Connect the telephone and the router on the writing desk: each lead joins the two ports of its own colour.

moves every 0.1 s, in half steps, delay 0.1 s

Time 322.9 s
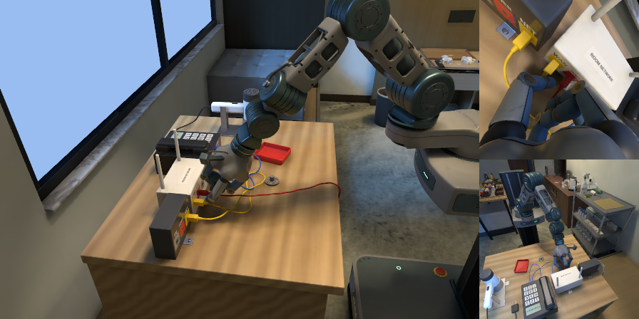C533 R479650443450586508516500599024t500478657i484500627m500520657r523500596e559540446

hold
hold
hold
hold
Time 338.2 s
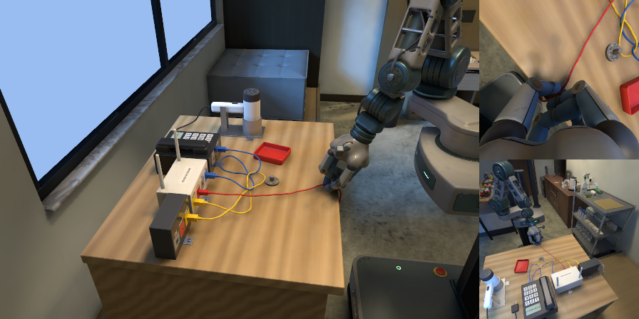C533 R558656458458591497494501600000t500491656i484500627m500510656r523500596e609531475

Rt500510497m500493498
Rt500508497m500492497
Rt500506497
Rt500509496m500491496
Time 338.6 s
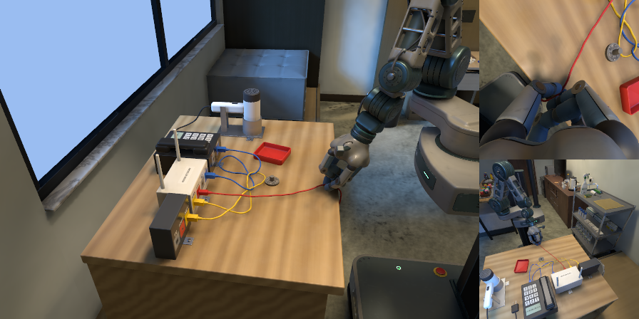C533 R558656458458591497494501600000t500494657i484500627m500511657r523500596e609531475

Rt500510495
hold
R499502502t500510495
R499490502
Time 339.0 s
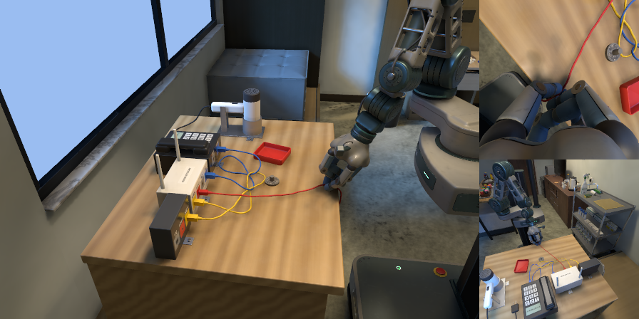C533 R558656458458591497494501600000t500495657i484500627m500511657r523500596e609531475

R497476501
R497458501500498500500
R497444498e547478539
R496432500500498500500
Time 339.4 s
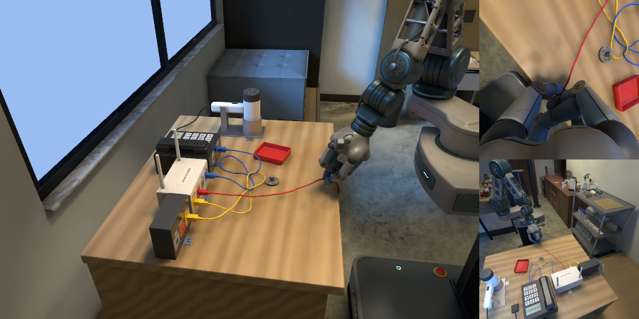C533 R558649458458591497493500600000t500496657i484500627m500512658r523500596e612528479

R496426500500496500500
R489424498
R486424496500498500500
R483426497
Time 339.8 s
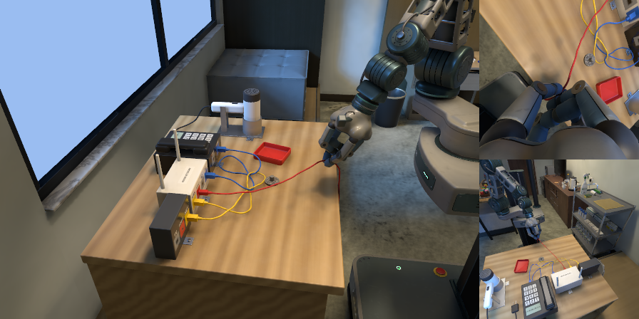C533 R556634458458591496491501600000t500496657i484500627m500512658r523500596e623523488

R477428496
R475430495
R473432494
R471436495
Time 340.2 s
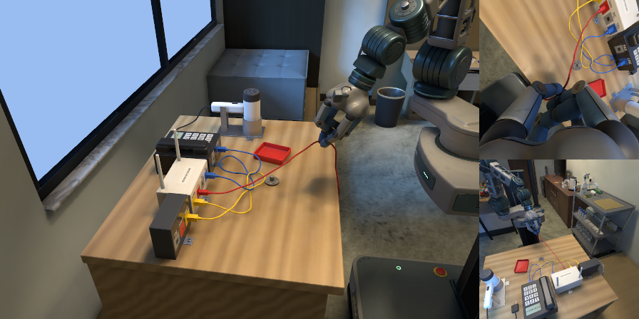C533 R552618457458591496491501600000t500496657i484500627m500512658r523500596e629521494

R469440494
R467446493
R467448493
R465450493
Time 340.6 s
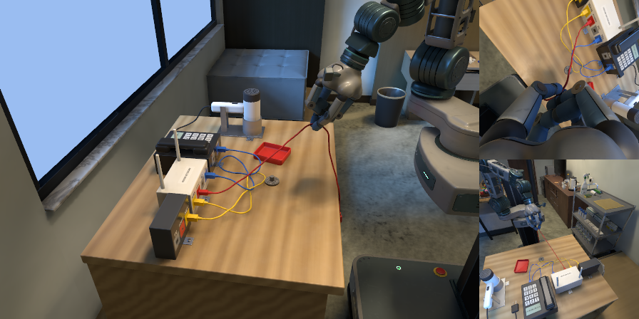C533 R545606456458591496491501600000t500496657i484500627m500512658r523500596e628520495

R465452493
R466458494
R467460493
R467464493
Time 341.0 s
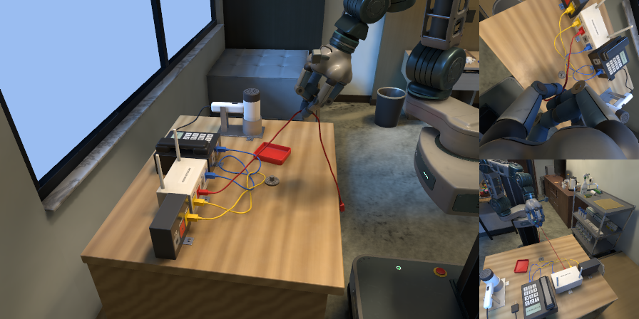C533 R538596454458591496491501600000t500496657i484500627m500512658r523500596e625521494

R467466493
R466468494
R467470493
R467470490
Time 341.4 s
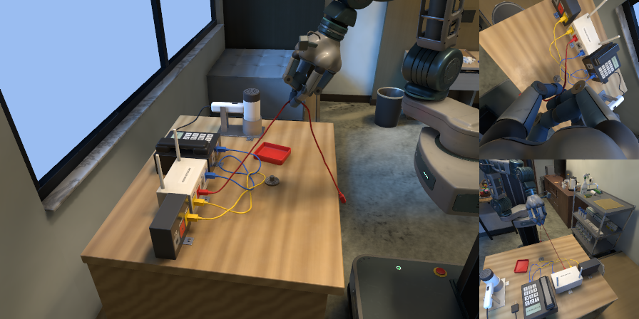C533 R530589453458591496491501600000t500496657i484500627m500512658r523500596e620521492

R465470484
R464474479
R461478475502502501500
R461480471502504501500
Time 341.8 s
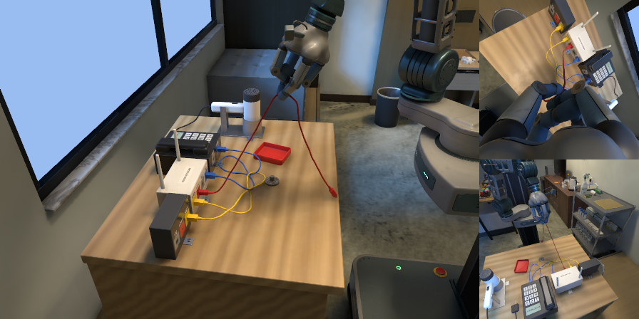C533 R523583449458591496491500600000t500496657i484500627m500512658r523500596e613522488

R462484466500504500500
R466486471
R472488477499502502500
R485494487
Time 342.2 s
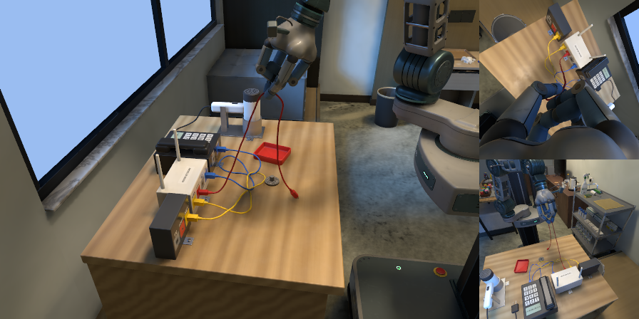C533 R515580443458591497493500600000t500496657i484500627m500512658r523500596e604523481

R494498494
hold
hold
hold
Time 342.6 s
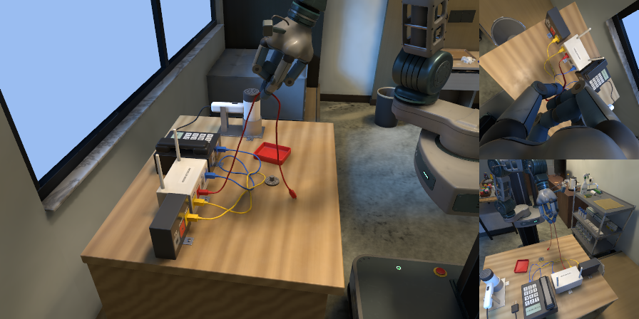C533 R513579442458591497494501600000t500496657i484500627m500512658r523500596e602524479

R498498492498506499500
R492498482494514499500
R483498469490522497500
R478496462488528497500
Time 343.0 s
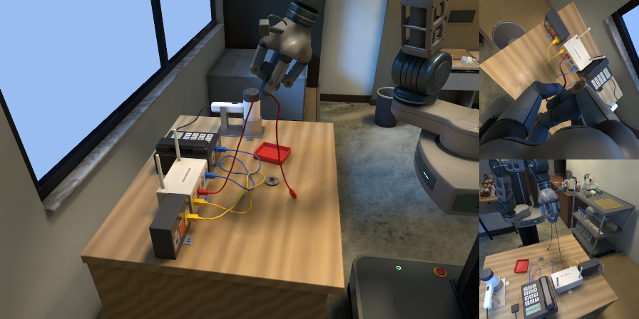C533 R512579439458591497501504600000t500496657i484500627m500512658r523500596e601524477

R475494455486532496500
R475494451483534497500
R473496452483534497500
R470496457483534497500
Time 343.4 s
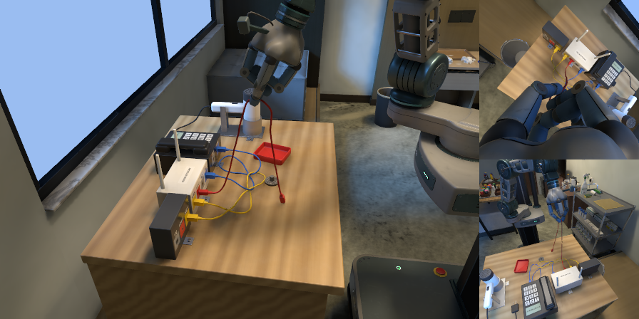C533 R507578429460592496524514596000t500496657i484500627m500512658r523500596e593526469

R469494459486534496500
R469494461486534496500
R468496463485532498500
R465496468487532499500
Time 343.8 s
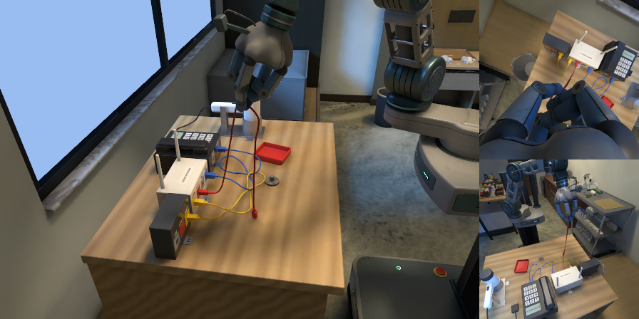C533 R500577421462592496548524585000t500496657i484500627m500512658r523500596e584530459

R463494472488532497500
R467496469488530497500
R477498480489526498500
R491498492493522500500
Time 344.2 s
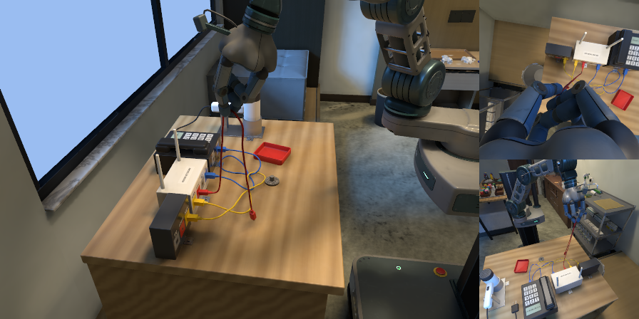C533 R493576414463593495566530569000t500496657i484500627m500512658r523500596e576533449

R511500509496514500500
R530502524497506501500
R539500536e529502545
R542502536500502500500e533502542
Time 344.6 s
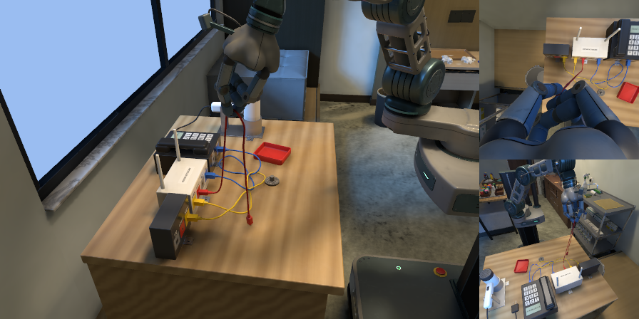C533 R496577417462593496572532562000t500496657i484500627m500512658r523500596e577534450

R540506530
R539506532498502499500
R540504535498502499500
R540506535498502499500
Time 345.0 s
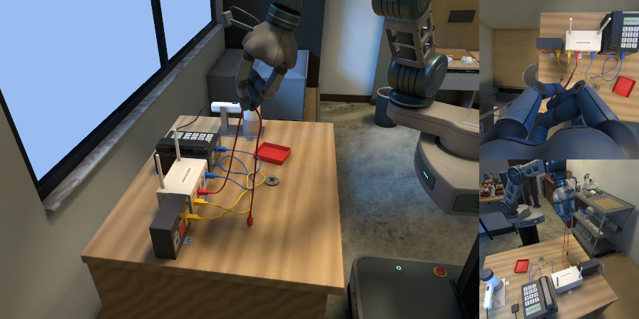C533 R505578424462592496573533560000t500496657i484500627m500512658r523500596e585534459

R541510533499502497500
R543514537499504497500
R545520538
R546526536501502498500
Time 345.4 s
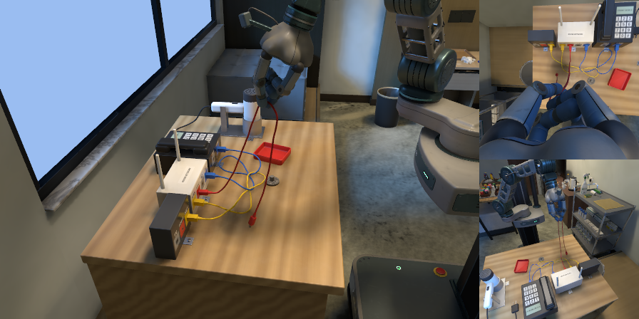C533 R514580432463593496574532559000t500496657i484500627m500512658r523500596e594534467

R548532537502502497500
R546540536502502497500
R548542537501502498500
R551542536501502498500e562486529
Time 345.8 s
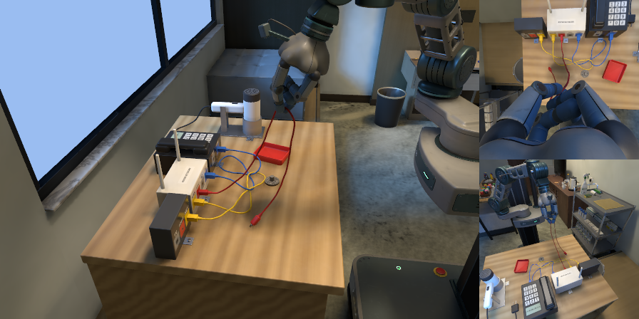C533 R524588439464593498575530558000t500496657i484500627m500512658r523500596e606536474

R549544535502502497500e555476529
R545548533502502497500e544472528
R542554531502502497500e533474526
R539558529502502497500e525480521
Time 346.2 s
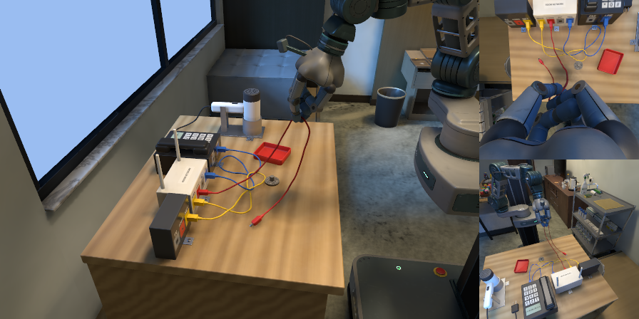C533 R534598447465594500577528557000t500496657i484500627m500512658r523500596e618532480

R535564527503502495500e513484517
R533568524503502495500e505488512
R526574520505502496500e497494505
R523576516505500496500e489500498
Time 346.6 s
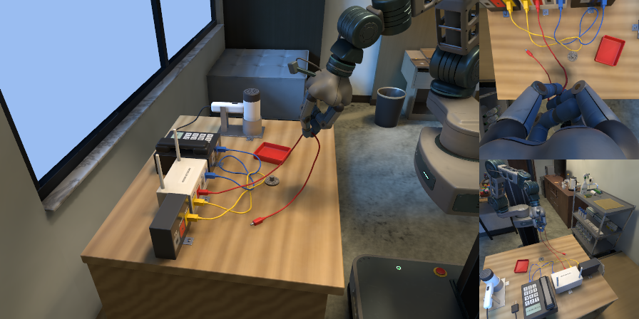C533 R541610452468595502578525557000t500496657i484500627m500512658r523500596e622528484

R523578516505500496500e487506495
R521576515503500495500
R518572513502500497500
R513568510504502498500
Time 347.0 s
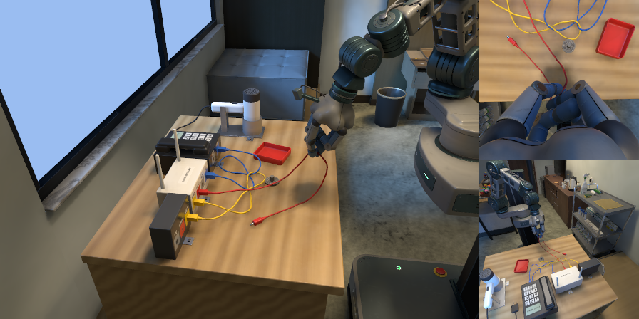C533 R546628455471596506579521557000t500496657i484500627m500512658r523500596e619529483

R509566505
R505564503502500497500
R505562503
R503558502501500498500
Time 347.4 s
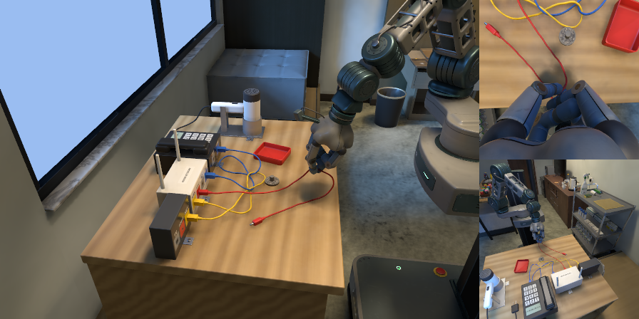C533 R548643457473596508580518557000t500496657i484500627m500512658r523500596e614533479

R501552503
R499542502501500498500
R502524501
hold
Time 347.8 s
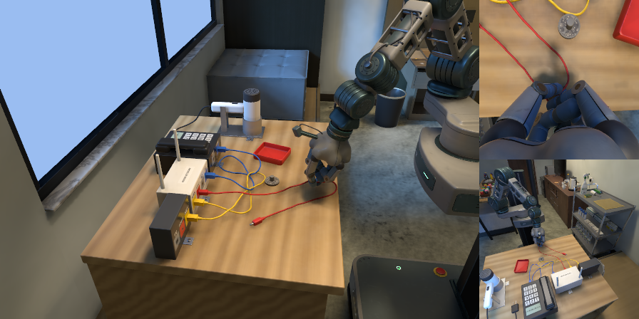C533 R548653457474596509580516557000t500496657i484500627m500512658r523500596e609538476

hold
hold
hold
Rt500488500m500507500
Rm500508500
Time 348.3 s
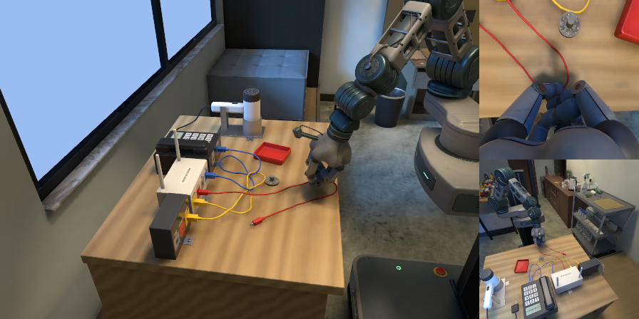C533 R549653457474596508580517557000t500496657i484500627m500512658r523500596e609538476

Rt500488499
Rt500487501m500505500
hold
hold
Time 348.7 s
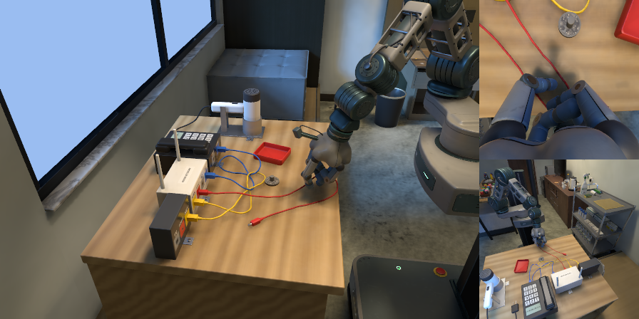C533 R549653457474596508580517557020t500480657i484500627m500520658r523500596e609538476

hold
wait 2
R500482500
R498462499
R493450496502492501500
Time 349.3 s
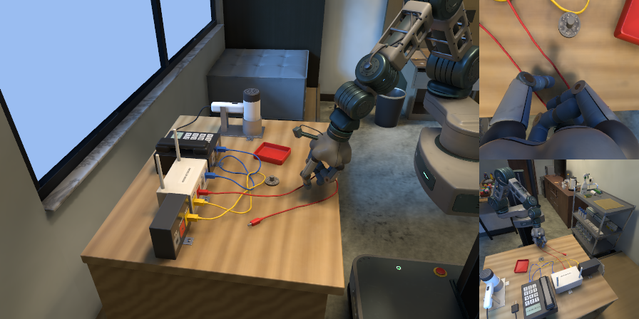C533 R549652457474596508580517557025t500476658i484500627m500520658r523500596e609538476

R487450490502484504500
R481466484506474506500e511490502
R477484480506466506500e502502497
R474496478506464506500
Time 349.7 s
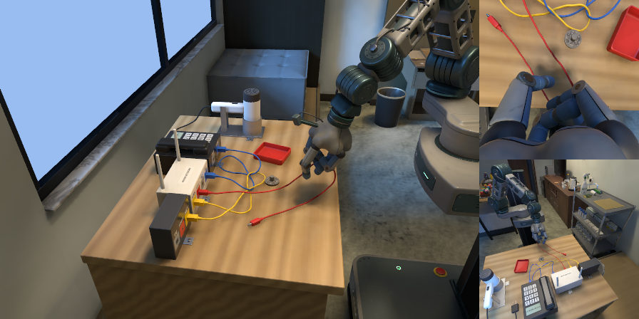C533 R546642455471595507573517566025t500476658i484500627m500520658r523500596e613534478

R473500479507464508500
R473500479507462508500e481496496
R474500478505462507500
R472500477505464507500
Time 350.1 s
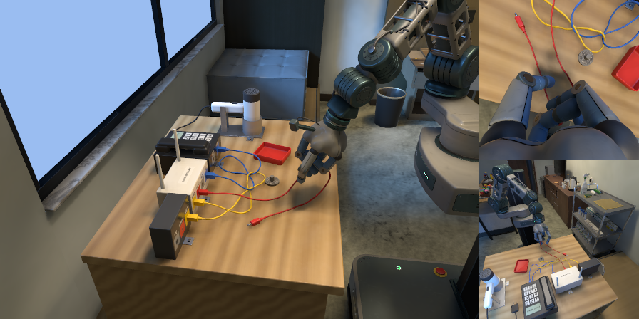C533 R540642450465593503551517584025t500476658i484500627m500520658r523500596e610534477

R473498479507464508500
R473498479507462508500
R473500479505462507500
R474502478505464507500
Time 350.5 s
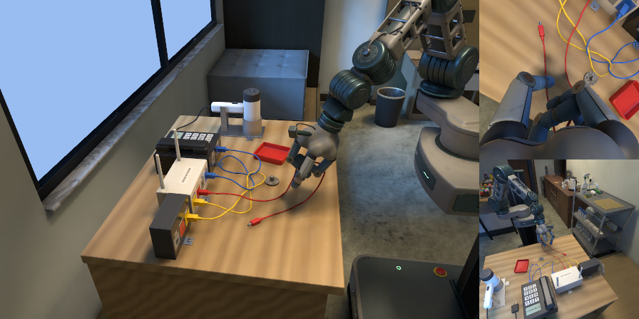C533 R535641446460592498529515595025t500476658i484500627m500520658r523500596e607535476

R473502479505464507500
R472502477505462507500
R471504478505464507500
R471506478505464507500
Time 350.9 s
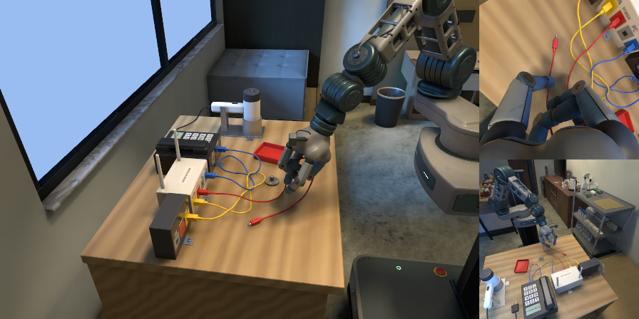C533 R528642441457589489497511599025t500476658i484500627m500520658r523500596e603536476

R470510476505462507500
R467512476507462508500
R467518476507464508500
R467522474505466507500
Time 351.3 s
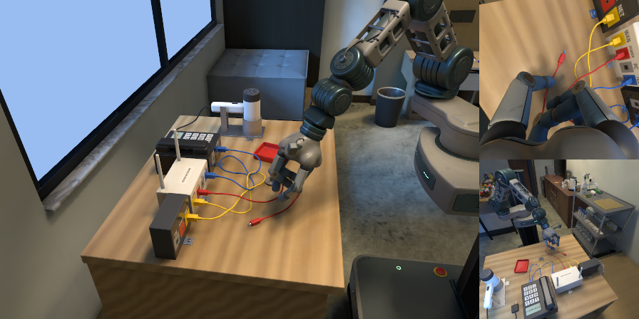C533 R522644435456588481470506595025t500476658i484500627m500520658r523500596e597539476

R468526475504470505500
R473526479502476504500
R481522484502484504500
R491512492501492503500
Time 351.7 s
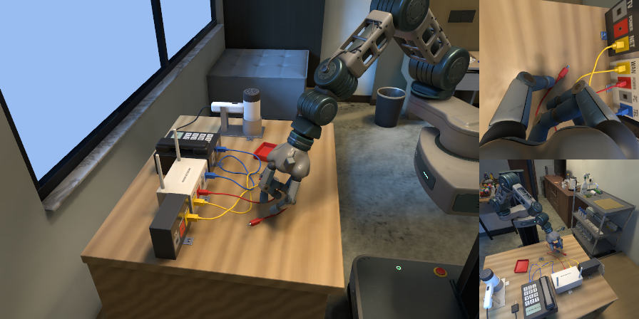C533 R516648430458587475451501587025t500476658i484500627m500520658r523500596e589544474

hold
hold
hold
hold
